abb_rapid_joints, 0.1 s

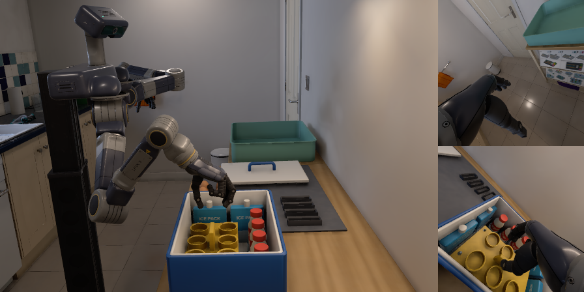R joints 89 44 -35 103 56 -103 -25, 354 -502 195, 1 0 -100, 100 -1 1, 50, tips 15 14 124, 23 80 125, 6 79 126, -10 40 65, -22 39 59. L joints 41 98 80 99 -62 -102 -90, 162 627 273, 0 0 -100, -71 -71 0, 96, tips 15 12 123, 21 -106 124, 4 -106 125, -13 -107 122, -28 -104 102. Torso joints 640. Base. Camera 236 -1447 612, 14 95 -27, 99 -16 -4
T_ROB_R: MoveAbsJ [89.3,44.2,-34.6,102.9,56.3,-102.9,-24.9], vmax, fine, tool0;
T_ROB_R: g_MoveTo 50.3;
T_ROB_R: Set_thumb [14.9,14.4,124.2];
T_ROB_R: Set_index [23.5,80.0,125.4];
T_ROB_R: Set_middle [6.3,79.5,125.6];
T_ROB_R: Set_ring [-9.7,39.8,64.6];
T_ROB_R: Set_little [-21.8,38.7,59.4];
T_ROB_L: MoveAbsJ [41.5,97.9,79.7,99.3,-62.1,-101.5,-90.3], vmax, fine, tool0;
T_ROB_L: g_MoveTo 96.0;
T_ROB_L: Set_thumb [15.1,12.0,123.1];
T_ROB_L: Set_index [21.1,-105.7,124.2];
T_ROB_L: Set_middle [4.0,-106.2,125.3];
T_ROB_L: Set_ring [-12.5,-106.9,121.6];
T_ROB_L: Set_little [-28.1,-104.4,102.2];
Set_torso [639.7];
Set_base [0.0,0.0,0.0];

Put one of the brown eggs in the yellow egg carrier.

T_ROB_R: MoveAbsJ [87.1,43.7,-36.8,108.9,58.8,-105.0,-21.1], vmax, fine, tool0;
T_ROB_R: g_MoveTo 51.3;
T_ROB_R: Set_thumb [15.0,13.7,124.2];
T_ROB_R: Set_index [23.4,80.4,125.4];
T_ROB_R: Set_middle [6.3,79.8,125.6];
T_ROB_R: Set_ring [-9.7,39.8,65.7];
T_ROB_R: Set_little [-21.5,38.7,59.4];
Set_base [0.1,0.2,0.0];
